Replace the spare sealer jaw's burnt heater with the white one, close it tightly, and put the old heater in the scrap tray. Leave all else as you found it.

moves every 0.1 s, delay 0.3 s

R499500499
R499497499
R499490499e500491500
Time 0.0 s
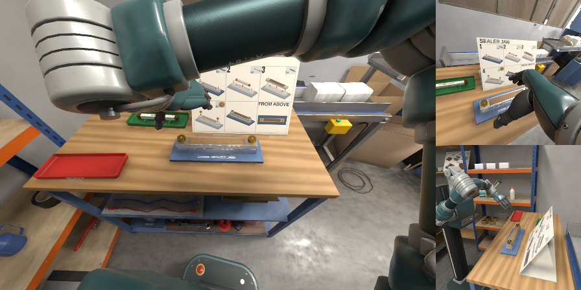C548 R477553322476591535567489573096t515488623i521606624m504606625r487607622l472604602e553501288

R499481499e500482500
R499475499e501476500
R499473499e501476499
R500475499e501477500
R500478499e500478501
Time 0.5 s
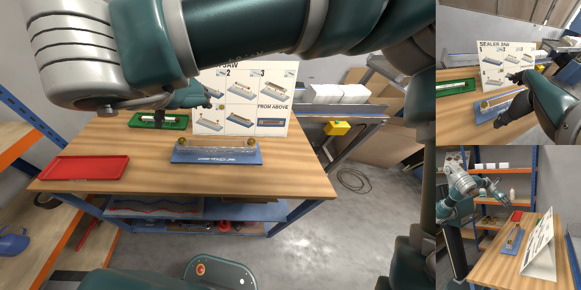C548 R477552322476591535567489573096t515488623i521606624m504606625r487607622l472604602e553502288

R499484499e500480503
hold
hold
hold
hold
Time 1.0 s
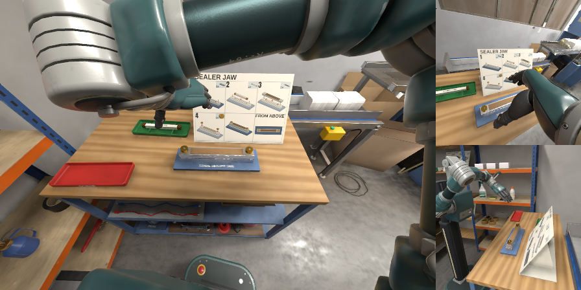C548 R477553322476591535567489573096t515488623i521606624m504606625r487607622l472604602e553502288

hold
hold
B499504504
B497515516
B494530534
B490544549
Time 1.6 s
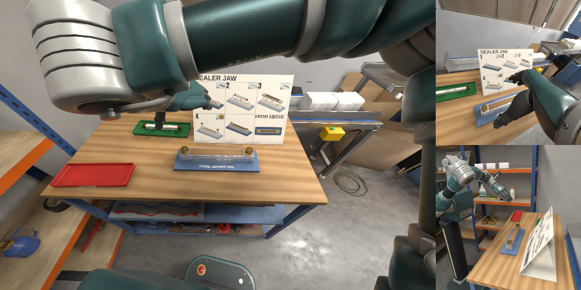C548 R477553322476591535567489574096t515488623i521606624m504606625r487607622l472604602e553502288

B488552557
B488552557
B490544549
B493530535
B497514516
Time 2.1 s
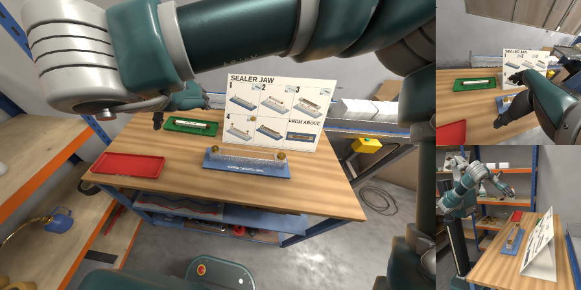C548 R476553322476591535567489574096t515488623i521606624m504606625r487607622l472604602e557501287

hold
hold
hold
hold
hold
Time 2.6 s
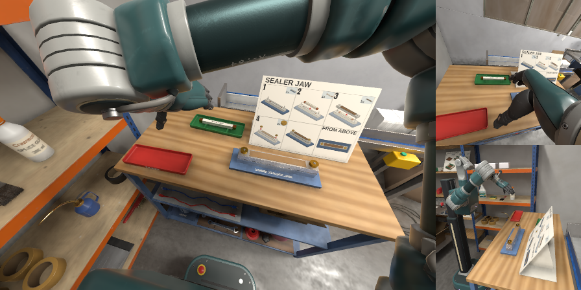C548 R478553322476591535567489573096t515488623i521606624m504606625r487607622l472604602e554501288

hold
hold
hold
R505506500494504505500t500505501i500495501m500495500r500495500l500497502e508498497
R511512502487508512500t500510501i500490501m500489500r500489500l500492504e519504499
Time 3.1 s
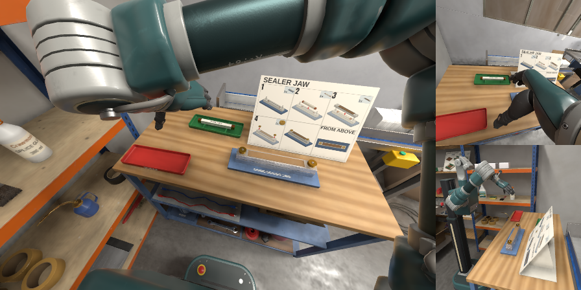C548 R477553322476591535567489574096t515488623i521606624m504606625r487607622l472604602e553502288

R518519505479514520500t500511501i500488501m500488500r500488500l500491504e533518506
R523525505474517524500t500513500i500488500m500488500r500488500l501492504
R524528505471519527500t500512500i500489500m500488500r500488500l501494503
R523528503470520527500t500512500i500489500m500488500r500488500l500491503
R521528501469521527500t500513500i500489500m500488500r500488500l500490502
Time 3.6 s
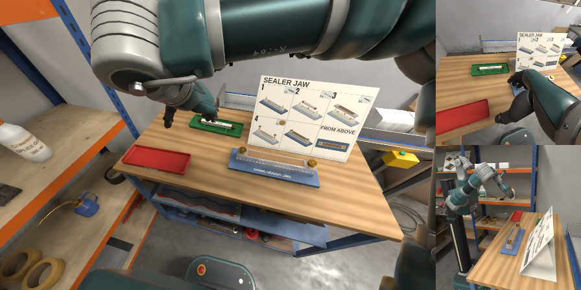C548 R482559323463591520576517563081t515498624i521594626m504595625r488595622l472596606e560504289

R520528499470521527500t500506500i500498500m500499500r500495500l500492500e544558501
R517525498470522526500t501524496i500489499m500495499r500496500l500495499
R515522498470523526500t500501500i500496500m500496500r500497500l499503498
R511518499471524526500t500508499i500494499l499499499
R509515500471525526500t499492501i500501500l500498500
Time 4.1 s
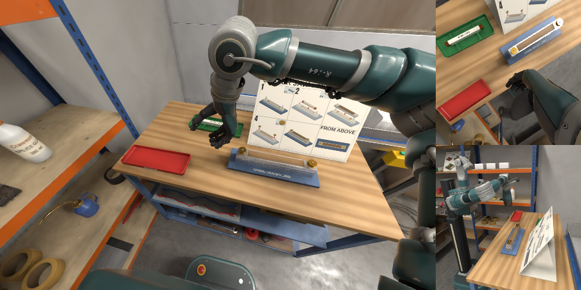C548 R491572323427568498567573510051t515515624i521581626m504582625r488580622l473582611e583528292

R508511502472525525500
R507506505472526525500t500495501
R505502508473527525500
R503498510473527525500
R501494513473527524500e515525479
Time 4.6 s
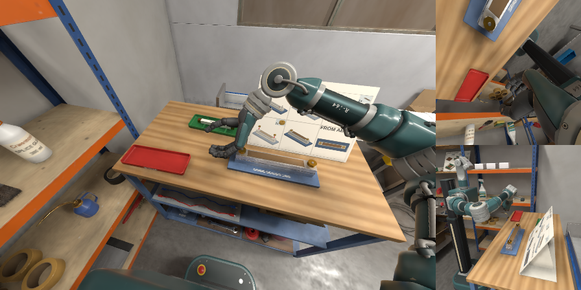C548 R496578325405530510521583448042t515519624i521576625m504577625r488577622l473579609e599552285

R500489517473528524500
R499486521473528524500
R499484524473528524500
R498481526472528524500
R496480526472527523500
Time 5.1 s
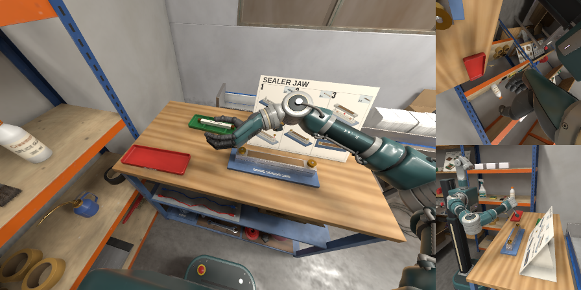C548 R498575333413505548458544420043t515518625i521576625m504577625r488577622l473579609e608567275

R494480526471527523500
R493482525471526523500
R492484523470525522500
R490488520470525521500
R488493516469525520500e487472520
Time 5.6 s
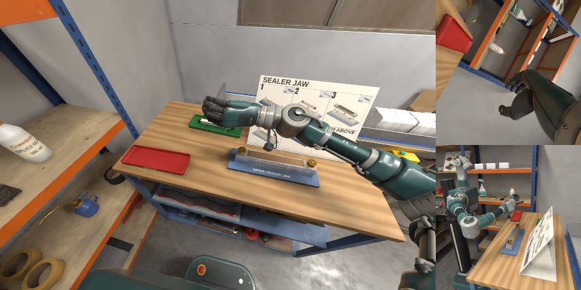C548 R498566349443510582418482445043t515518625i521576625m504577625r488577622l473579609e609571272

R488499513468525519500
R489507508467525517500
R490512504467527516500
R494518500468529514500e474489525
R498521497469531513500e473493524
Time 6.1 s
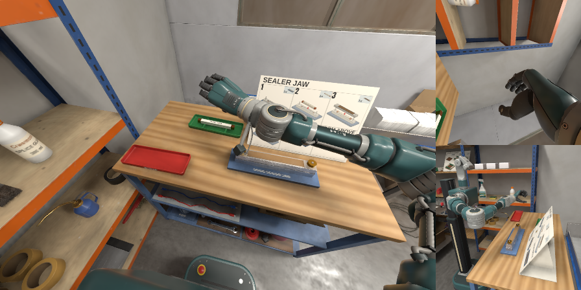C548 R495564358472543586422438506043t515518625i521576625m504577625r488577622l473579609e604560280

R506524495471533512500e473497522
R512525493474536511500e473500521
R518525491477538510500e473504518
R521523490480540509500e473500517
R525520489483542508500e474500515
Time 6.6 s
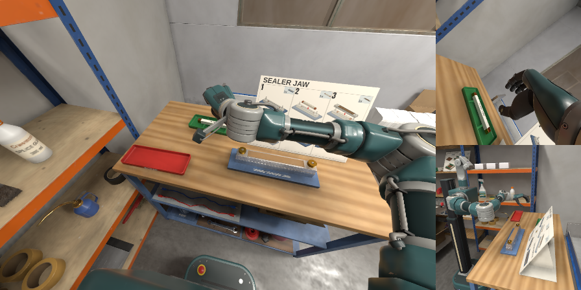C548 R497577357496581559460445573043t515518625i521576625m504577625r488577622l473579609e592555291

R527518488486543508500e478503512
R526514488489543508500
R524513488491542508500
R521512487493542508500
R520510487495542508500e487439503
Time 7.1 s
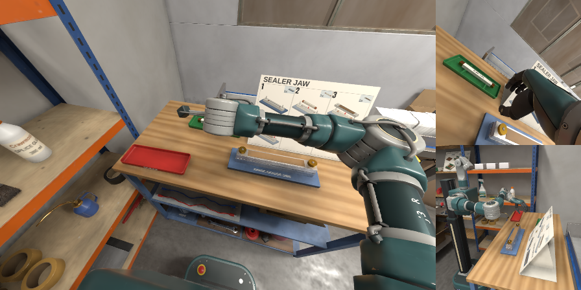C548 R510589350511596526529471591043t515518625i521576625m504577625r488577622l473579609e580557299

R519506487496544507500e485438501
R515508486496545508500e485461500
R509508487497544509500e485476501
R505508488498541508500e487483501
R502506491498532506500e491486500
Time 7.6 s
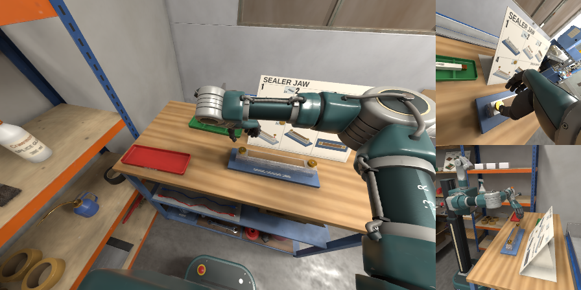C548 R521595343510599507587488548043t515518625i521576625m504577625r488577622l473579609e574543301

R501504494498523504500e492488500
R500502496499512503500e496494500
R499500498
hold
hold
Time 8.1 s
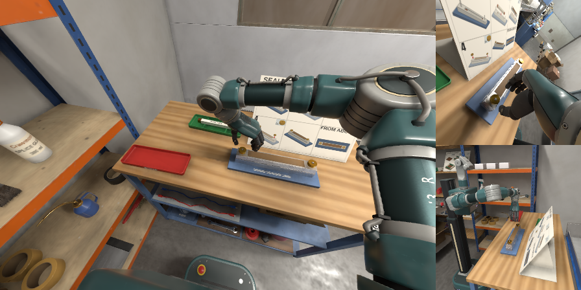C548 R524598338501600500600499493043t515518625i521576625m504577625r488577622l473579609e568534301

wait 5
R498499499
hold
hold
R499500499
hold
hold
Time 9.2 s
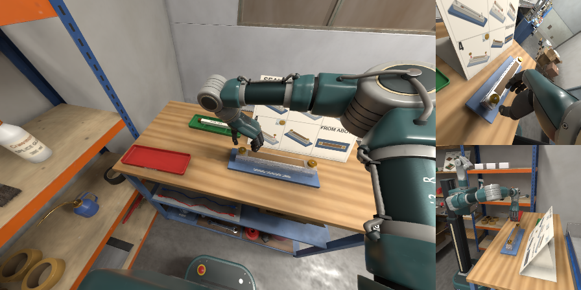C548 R524598338500600500600500492043t515518625i521576625m504577625r488577622l473579609e568533301

R499507502t500501500i500499500m500498500r500495500l500496500e495498501
R498515505t501515497i500493499m500496499l500495500e490495502
R498521506t500503500i500498500m500498500r500498500l500499500e487495503
R498522505t500510498i500496499m500497499r500499500l500498500e488498503
R499520503t502524492i500487497m500491498e492503503
R499516500t500502500i500499500m500499500e496506503
R499510499t499490502i500503501m500501501
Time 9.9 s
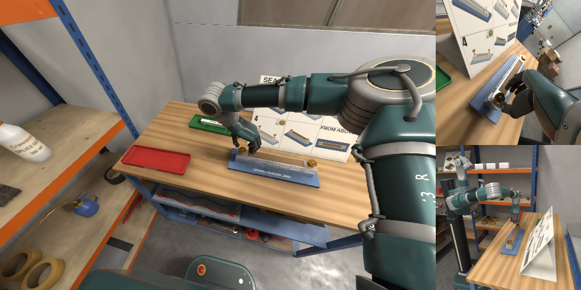C548 R524605340500600500600500492033t515525624i521572625m504574625r488573622l473576610e565531301

Rt499480505i500508502
Rt498477505i500505501
Rt498475505i500501501
Rt498473505
Rt499490504i500495500m500495500r500495500l500496500
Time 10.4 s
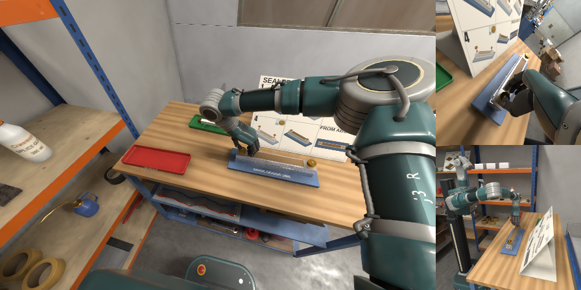C548 R524609341500600501600500492020t516536620i521571625m504572625r488573622l473574609e564532302

R496508499499498500500t499493504i500494500
R495509498499497499500t499494503i500494500m500495500r500495500l500496500
R497508498499496499500t499494503i500495500m500495500r500495500l500495500
R499508498499493499500t500492503i500497500m500499500
R499508498499489500500t500495502i500496499m500499500r500494500l500494500
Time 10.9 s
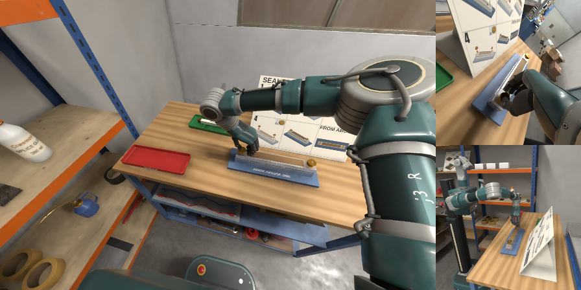C548 R524608342499600501600501493015t516538621i521568626m504568625r488568622l473571609e564532302

R498508498499481499500t500496502i500495499m500498500l500495500
R498508498499471499500r500496500l500496500
R499508498499460499500i500496499m500498499e518492491
R499508497498450500500t499496502m500498499r500498500l500498500e527490486
R498509497498443499500t498498501i500496499m500498499r500504500l500504500e535492482
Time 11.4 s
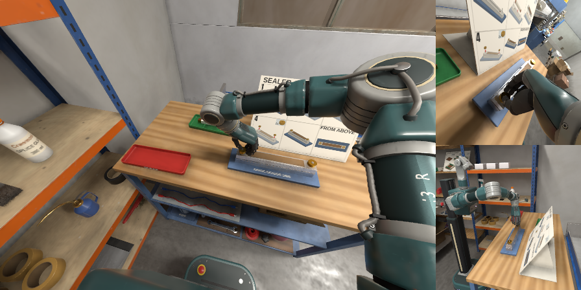C548 R524608342500600501598500520009t517540621i521564625m504565626r488561622l472563610e567530301

R498509497499440499500t498499501e541496478
R498509497499439499500t498500501i500496499m501498500e545500474
R499509496499439499500t498501501e547504471
R499508496499440499500t498499501r500495500l500495500e544507470
R500508495499442499500t497493502i499500500m500499500e536505472
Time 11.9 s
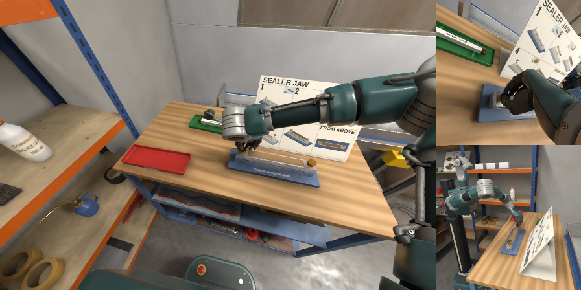C548 R523608342500600501551500586006t518541621i521561625m503563624r488563622l472566610e580525294

R500509495499448500500t497494502e520496479
R500508496499458500500t496493503e508491487
R500508496499467500500e502493494
R501508497500472499500i501500500e505505497
R501508498500473499500t497492503e514524499
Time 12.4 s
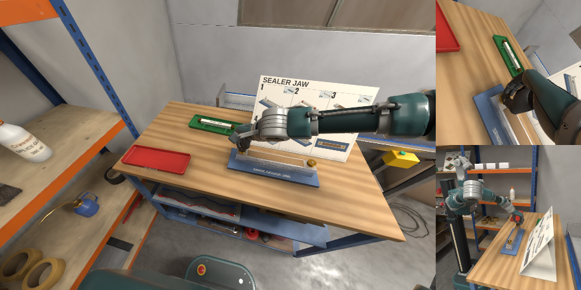C548 R523608341500600500458500591003t519543620i520560624m504563625r488559622l472561610e597524280

R501508499500471499500t497491503i501501500m501500500e521545500
R501508499499469500500t497490503m500501500e520556502
R502508499499467499500i500502501e515559503
R502508499500464499500t496489503e506558507
R502508499500455499500t495486505i500502501r500505500l500505500e494558515
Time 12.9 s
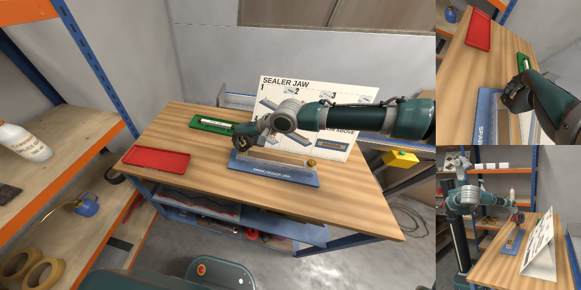C548 R523608341500600500417500555004t519542620i521561624m505563625r488559622l472561610e604535278

R502508499500447499500t493483505e481545523
R502507500500456500500t492481505e479524522
R502508501500477500500t491478505
Rt489476505
R503508501t488474505
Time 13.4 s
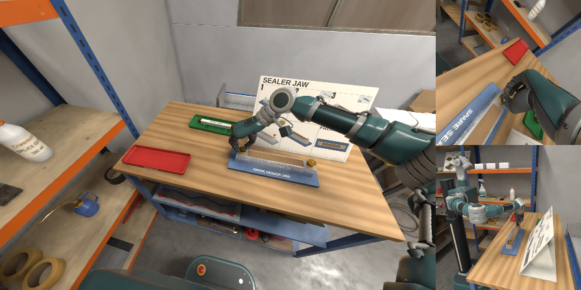C548 R523608341500600500400500490005t520543620i521563625m504564625r488563622l472565610e602555284

Rt488475504
Rt490477503
R499500500t493478503
Rt495479503
Rt501495501
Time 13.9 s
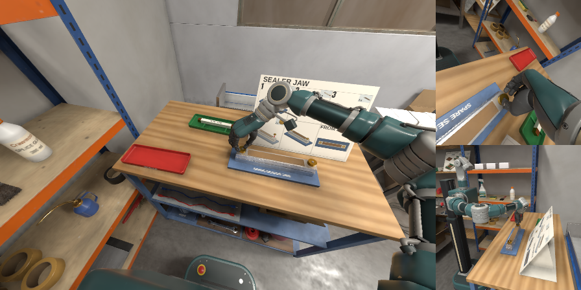C548 R523607341500600500402500479015t513533623i521563625m504564625r488564622l472566610e598555287

Rt506512499
Rt507516498
Rt505510498i500502500m500501500r500502500l500502500
Rt502499499i500508500m500507501r500508500l500507500
Rt501491500i500512500m500511501r500512500l500512500
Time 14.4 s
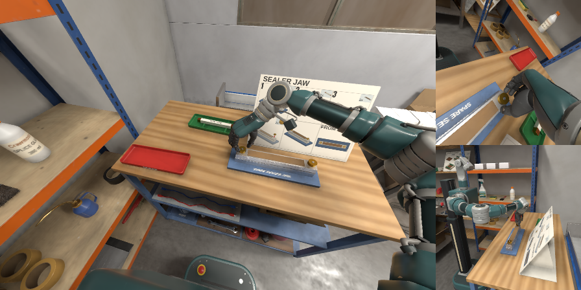C548 R523607340500600500402500479027t511521626i521563625m504564625r488564622l472566610e598555286

Rm500510500
hold
hold
hold
hold
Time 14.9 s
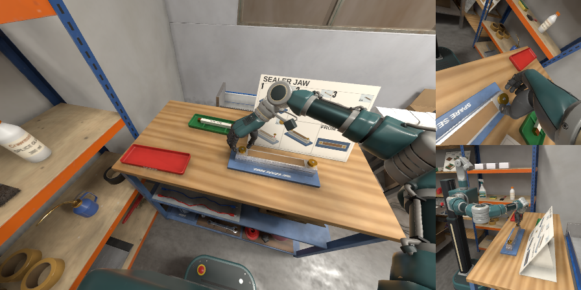C548 R523607340500600500402500479039t515520625i521575626m504574625r488575622l472577610e598555286

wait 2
R499499499
R499491499500504500500
R499483499500510500500
R499484499501522500500
R499492499500534500500e518486481
R499498499500542501500e518481479
R498499499500544501500
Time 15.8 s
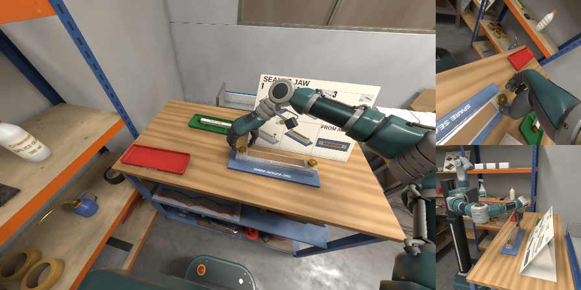C548 R523604340500600500401500485041t515519625i521575626m504575625r488576622l472578610e599553285

R498500499501542501500
R498499499501540501500
R498500499500539501500
R498500499500539500500e498493501
R498500500500540500500
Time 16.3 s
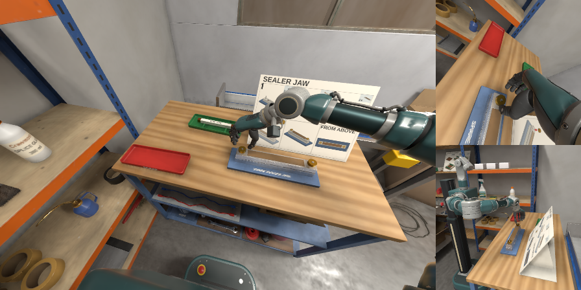C548 R523602341500600500413500550042t515519625i521575626m504575625r488576622l472578610e606544276

R499499500500542500500
R499499500500544500500
R498499500500545500500
R498500500500545500500e473493525
R499500500500545500500
